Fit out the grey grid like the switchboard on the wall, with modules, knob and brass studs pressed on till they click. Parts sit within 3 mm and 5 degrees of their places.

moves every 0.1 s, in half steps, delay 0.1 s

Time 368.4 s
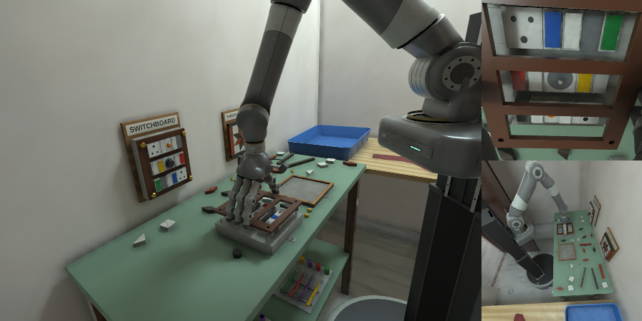C519 R508596422499600498439498421152t500393667i530601671m500601671r470601671e552439417

R500522500
R500518500
R500510500
R500502500
hold
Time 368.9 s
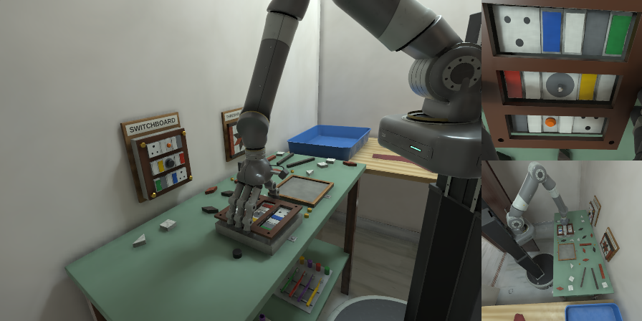C519 R508601422499600498439498421152t500393667i530601671m500601671r470601671e549442417

hold
R502500499
R502504499
R502510499
R500514500
R500516500
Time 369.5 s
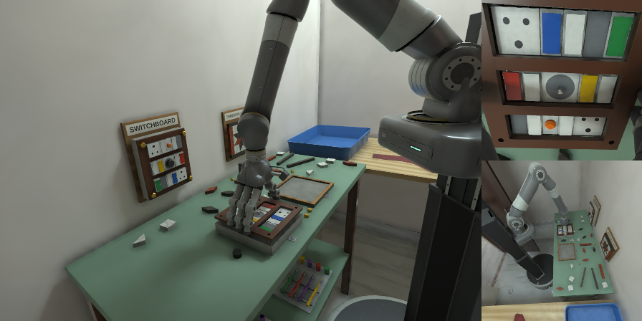C519 R508602422499600498438498421152t500393667i530601671m500601671r470601671e548443417

R500520500
R500522500t500519510m500492504r500492504
R500512500
hold
hold
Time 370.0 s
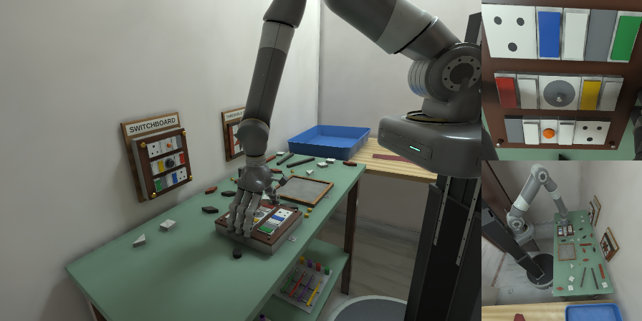C519 R508605422499600499438498421152t500394667i530601671m500601671r470602671e546445417

hold
Rt500509505i500495502m500495502r500495502
R500502500500500500500t500501500i500500501m500500501r500500501
Rt500499499i500502499m500502499r500502499
Rt500497498i500503498m500503498r500503498
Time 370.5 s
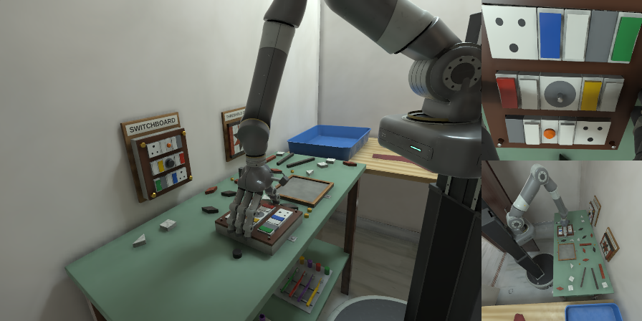C519 R508605422500600499439499421152t500393667i530603671m500603671r470603671e546445417

R500500500t500496497i500503497m500503497r500503497
Rt500494495i500506494m500507494r500506494
Rt500496496i500506495m500506495r500506495
Rt500497498
hold
